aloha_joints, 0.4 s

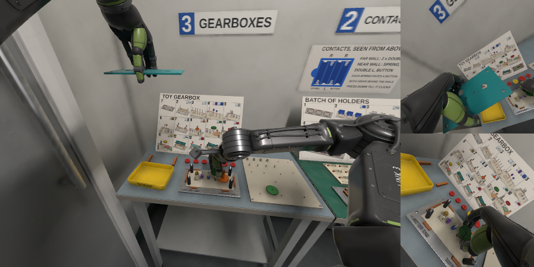R joints 120 63 -117 130 62 -77 84, 444 -264 53, 2 -3 -100, 97 -25 2, 33, tips 15 23 124, 24 71 125, 6 72 125, -10 42 56, -22 42 51. L joints 132 -11 -80 28 98 -91 20, 525 -85 394, -1 0 -100, -90 43 1, 76, tips 15 -2 125, 21 -94 126, 4 -93 125, -12 -93 122, -27 -94 107. Torso joints 259. Base. Camera 104 -41 445, 79 -37 -50, -42 -91 0
[2.295, -0.184, -1.403, 0.491, 1.709, -1.585, 0.341, 0.79, 0.015, -0.002, 0.125, 0.021, -0.094, 0.126, 0.004, -0.093, 0.125, -0.012, -0.093, 0.122, -0.027, -0.094, 0.107, 2.099, 1.104, -2.034, 2.261, 1.081, -1.344, 1.464, 0.34, 0.015, 0.023, 0.124, 0.024, 0.071, 0.125, 0.006, 0.072, 0.125, -0.010, 0.042, 0.056, -0.022, 0.042, 0.051, 0.259, 0.000, 0.000, 0.000]

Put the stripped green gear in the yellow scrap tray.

[2.296, -0.184, -1.403, 0.490, 1.709, -1.586, 0.341, 0.64, 0.014, -0.016, 0.126, 0.021, -0.085, 0.127, 0.004, -0.093, 0.125, -0.012, -0.090, 0.122, -0.028, -0.095, 0.107, 2.137, 1.102, -1.997, 2.250, 1.140, -1.370, 1.422, 0.19, 0.015, 0.031, 0.122, 0.023, 0.067, 0.124, 0.006, 0.066, 0.124, -0.011, 0.043, 0.056, -0.021, 0.042, 0.051, 0.259, 0.000, 0.000, 0.000]
